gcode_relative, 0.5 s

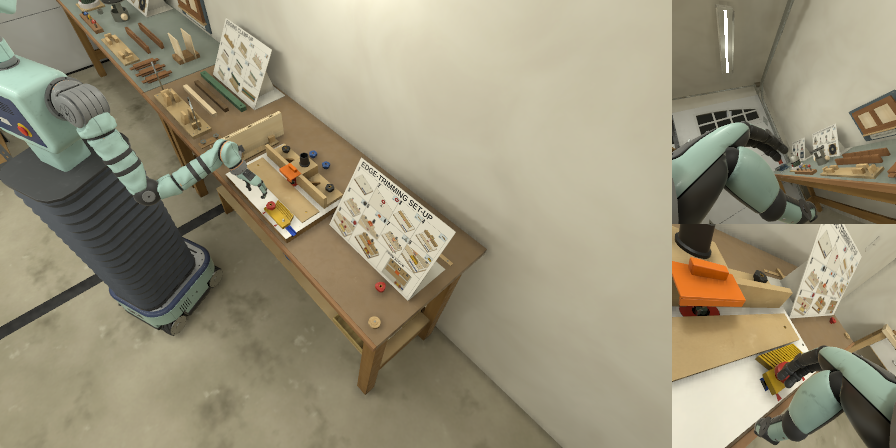R 251 -572 99, 2 9 -100, 0 -100 -9, 48, tips 13 10 105, 20 71 105, 5 70 105. L 252 618 252, 78 14 -61, -46 -54 -71, 60, tips 12 -3 104, 18 -76 105, 4 -76 105. Base. Camera -479 -1295 1182, 54 28 -80, 46 -89 0

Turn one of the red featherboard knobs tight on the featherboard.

T1 G91 G1 X-1.3 Y-18.6 Z-1.4 A-1.8 B-0.2 C20.4 S48.0
T1 M100 (thumb) -0.4 -7.1 0.5
T1 M100 (index) 0.0 1.8 0.1
T1 M100 (middle) 0.0 2.5 0.3
T2 G91 G1 X-0.3 Y-0.2 Z0.2 A0.0 B0.0 C0.0 S60.6
